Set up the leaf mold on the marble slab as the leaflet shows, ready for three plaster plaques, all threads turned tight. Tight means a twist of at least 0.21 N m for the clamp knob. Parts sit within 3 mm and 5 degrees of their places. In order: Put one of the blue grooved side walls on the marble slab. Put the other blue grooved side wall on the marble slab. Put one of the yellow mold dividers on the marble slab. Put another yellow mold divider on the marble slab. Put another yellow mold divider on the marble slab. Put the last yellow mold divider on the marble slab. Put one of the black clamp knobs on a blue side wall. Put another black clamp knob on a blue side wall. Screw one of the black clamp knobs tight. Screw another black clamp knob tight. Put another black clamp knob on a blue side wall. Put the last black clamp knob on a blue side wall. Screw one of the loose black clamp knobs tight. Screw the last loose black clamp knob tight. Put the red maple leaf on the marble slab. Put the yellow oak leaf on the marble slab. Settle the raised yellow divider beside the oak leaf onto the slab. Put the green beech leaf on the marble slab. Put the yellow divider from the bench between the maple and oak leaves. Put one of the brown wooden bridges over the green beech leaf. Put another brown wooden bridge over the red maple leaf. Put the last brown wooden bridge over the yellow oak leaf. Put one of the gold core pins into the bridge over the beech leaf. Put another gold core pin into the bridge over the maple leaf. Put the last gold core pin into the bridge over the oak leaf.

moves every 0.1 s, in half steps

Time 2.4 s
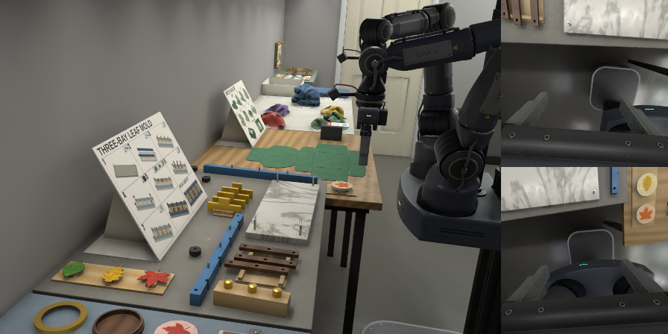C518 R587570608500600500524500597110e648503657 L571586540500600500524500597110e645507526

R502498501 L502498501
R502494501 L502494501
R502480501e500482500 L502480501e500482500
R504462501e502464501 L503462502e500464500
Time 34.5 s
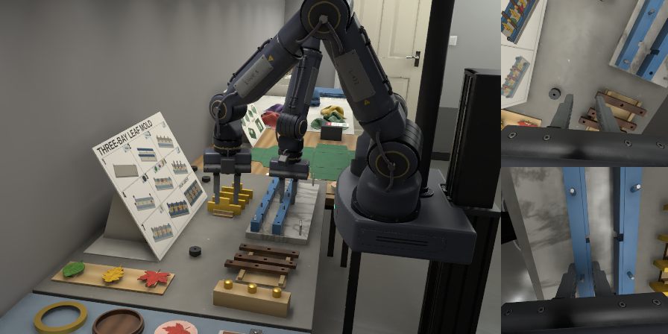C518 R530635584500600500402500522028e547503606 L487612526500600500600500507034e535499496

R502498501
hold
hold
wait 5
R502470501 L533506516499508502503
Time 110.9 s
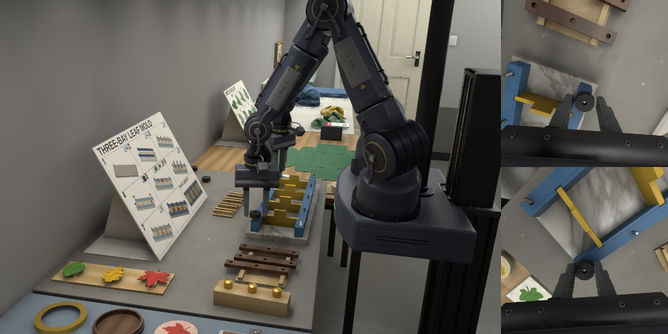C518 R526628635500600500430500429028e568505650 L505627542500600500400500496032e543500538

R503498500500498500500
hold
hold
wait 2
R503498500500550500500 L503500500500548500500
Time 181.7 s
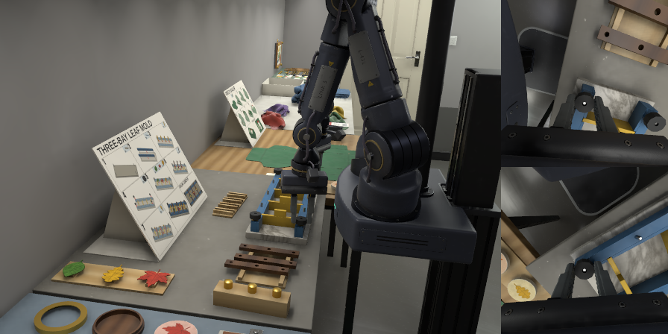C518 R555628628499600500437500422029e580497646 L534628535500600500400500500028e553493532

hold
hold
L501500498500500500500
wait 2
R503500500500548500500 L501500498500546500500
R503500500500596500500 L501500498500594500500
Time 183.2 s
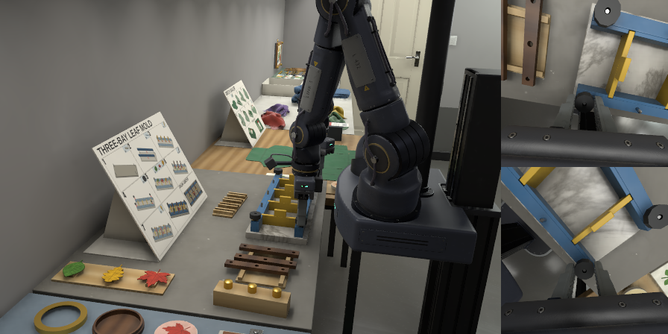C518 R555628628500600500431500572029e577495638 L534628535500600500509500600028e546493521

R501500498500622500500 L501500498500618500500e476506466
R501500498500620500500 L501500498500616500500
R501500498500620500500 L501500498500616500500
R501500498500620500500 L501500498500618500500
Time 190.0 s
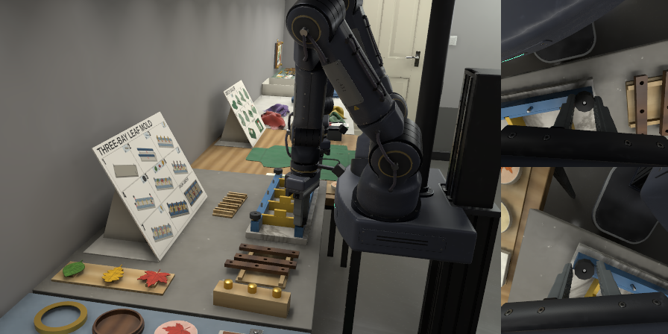C518 R555628628500600500529500404036e565493616 L534628536500600500451500413027e529503495

hold
L502500497500504500510
L502500497500502500509
hold
hold
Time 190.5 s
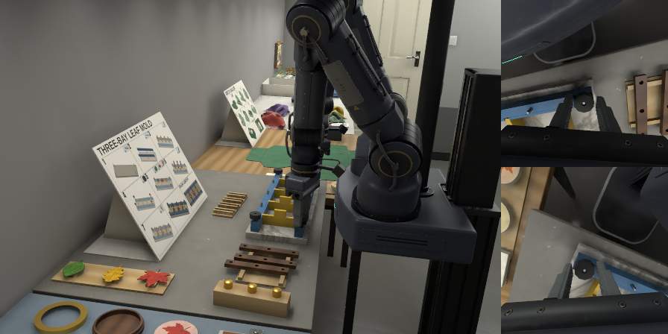C518 R555628628500600500529500404036e565493616 L534628535500600500450500413035e529503495

L503498500500502500500
L502498501
hold
hold
hold
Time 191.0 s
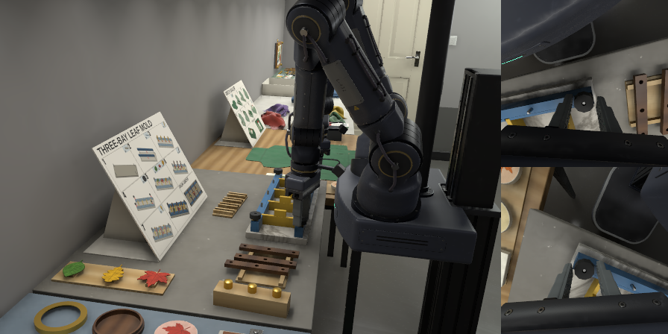C518 R555628628500600500529500404036e565493616 L534628535500600500450500414036e529503495

R503470500 L503470500
R503444502500498500500 L502442504
R506434518500486500500 L509436525500492500500
R509444543500474500500e577478500 L512450556500484500500
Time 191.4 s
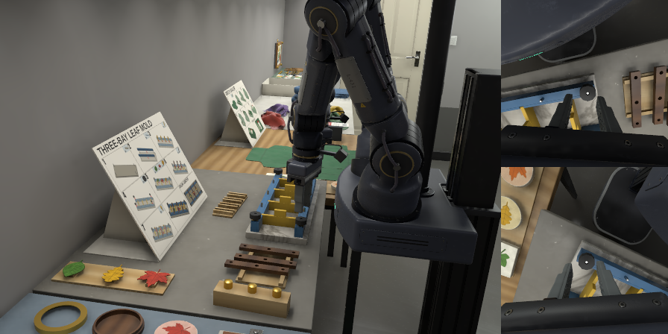C518 R555618630500600500535500406036e575488608 L535618539500600500453500412036e537498490

R512456571500460500500e570486538 L518464591500478500500
R515470584500452500500 L521476609500474500500
R517478575500456500500 L521480611500472500500
R513484554501468498500 L519484602500472500500
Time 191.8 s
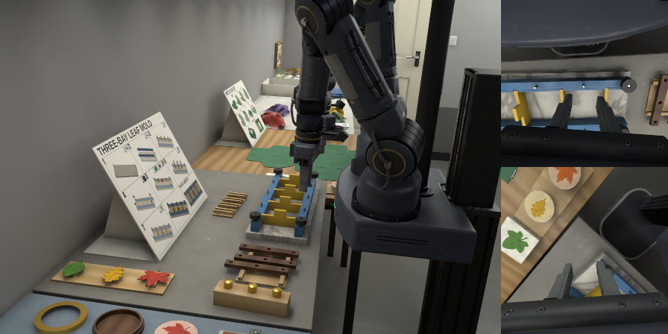C518 R558613644499600499559500419036e588487618 L538613557500600500467500406036e534498503

R507492526501482498500 L517488578500478500500
R504496508 L512490553500486500500
L507494526
L504498508502498501500
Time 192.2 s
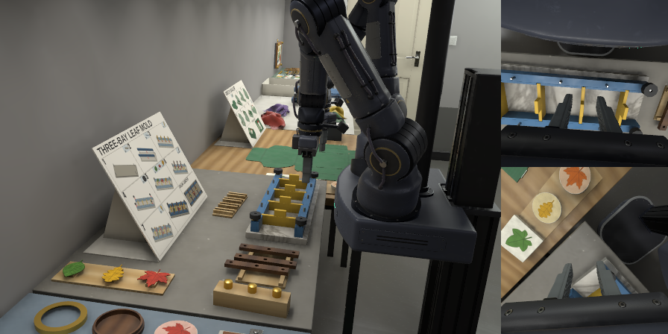C518 R559612648500600500565500424036e590487620 L541611570500600499478499402036e532500513

hold
hold
hold
hold
B500504500
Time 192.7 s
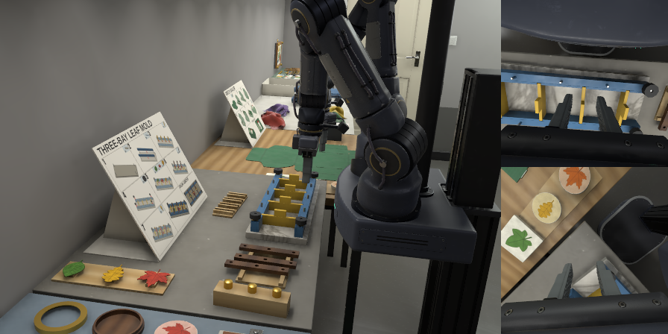C518 R559612648500600500565500424036e590487620 L541612570500600500478500402036e532500513

B501516500
B503532501
B504546501
B504554501
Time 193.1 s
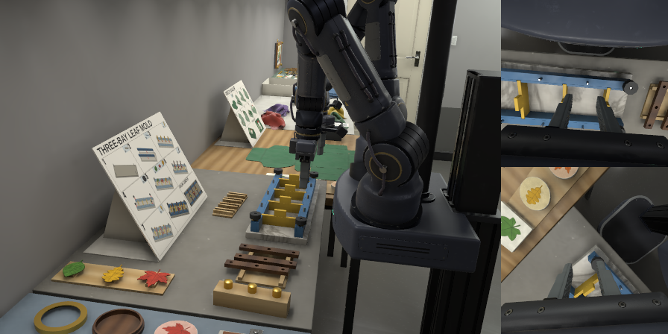C518 R555612638500600500565500424036e586487609 L538612559500600500479500402036e530499502

B504552501
B503541501
B502527501
hold
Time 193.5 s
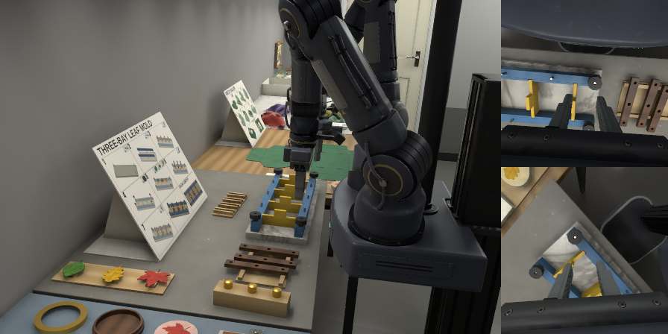C518 R550611619500600500565500424036e582487592 L533612540500600500479500402036e525499485

hold
hold
hold
hold
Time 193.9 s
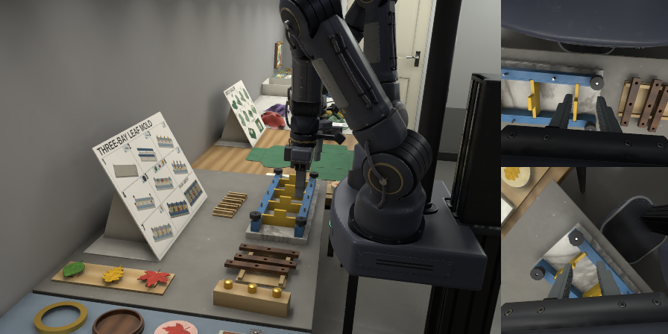C518 R550612620500600500565500424036e582487592 L533612542500600500479500402036e525499485

hold
hold
hold
R511482524500504500500 L475502480499486502532
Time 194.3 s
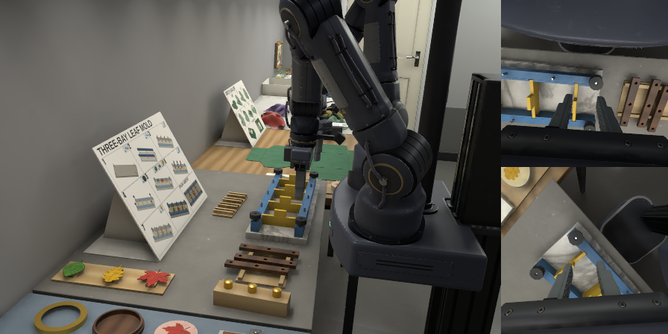C518 R551611620500600500565500424036e582487592 L533612542500600500479500402036e525499485

R522466553500510500500 L446504462499468502500
R531448580500516500500 L418508443499452502500
R535440594500518500500 L403508433499444504500
R538434604500520500500 L392510424498438506500
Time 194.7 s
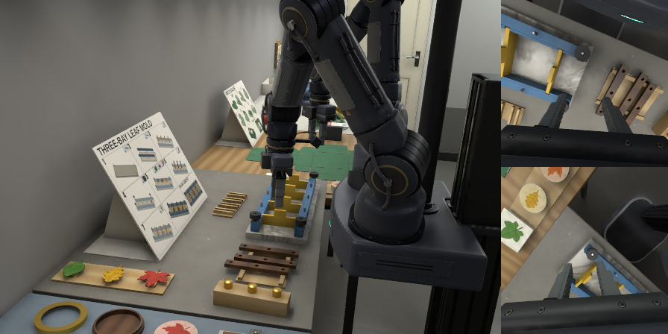C518 R557601637500600499556500417036e586486591 L515613530498600498513499401061e524499477

R541434606501520498500 L392510424496438505500
R541434606501520498500e513504526 L393510425498438503500
R540436604503518500500e523506539 L395508427498440503500
R540436604502518501500 L396508425496440505500
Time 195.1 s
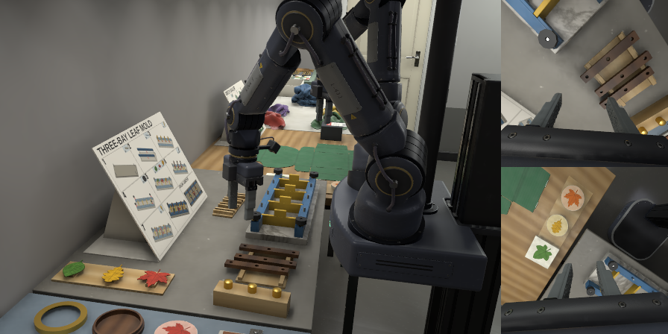C518 R563589656500600500546500411036e589487596 L495615517498600496550498413068e523501470

R542436605501520498500 L394510424496440505500
R539436605501520498500 L393510425498438506500
R539436602501520498500 L393510425498438506500
R538438597500518500500e560538573 L395508427496438505500
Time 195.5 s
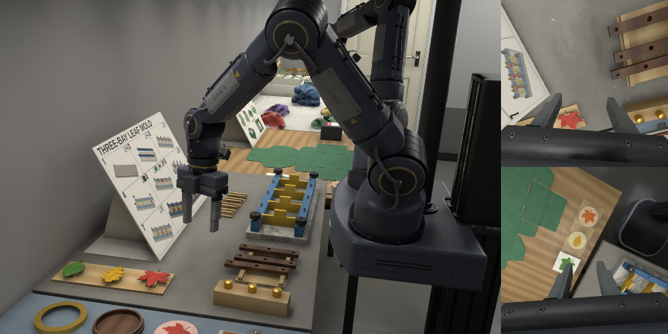C518 R573575680500600500531500405036e599491609 L470618500497600492585498447068e517506467

R534446589500516500500 L398510426498440503500
R523460567500512500500 L410520436499446504500
R515474542503508500500 L430532450499456504500
R508484519503504500500 L455544467498472503500
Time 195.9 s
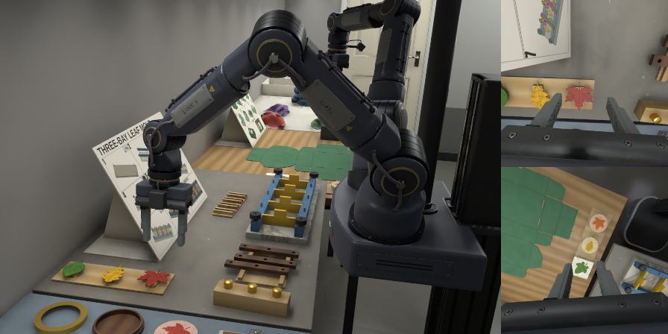C518 R577567693500600500524500403036e607498620 L453623489499600491598500480068e509514467

R503492505 L478546483
R501498498500500500500 L495530496
L501512498
hold
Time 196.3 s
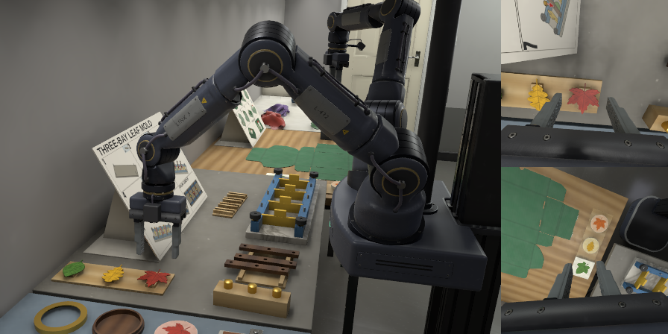C518 R577567693500600500524500403036e607499621 L451628488498599490598500482068e506518468

hold
hold
L501498498
R501496496
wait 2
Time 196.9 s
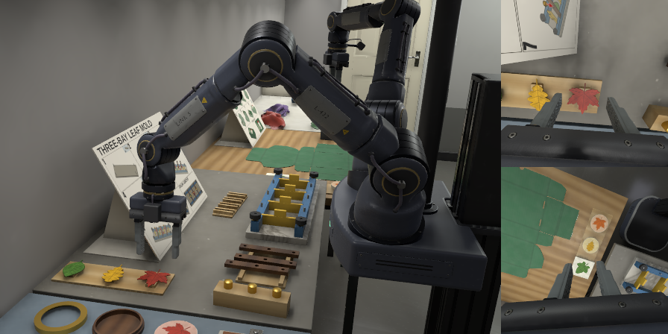C518 R577567693500600500524500403036e607499621 L451628488498599490598500482068e506518468

hold
L501522498
L501544498
R501498498 L502556497
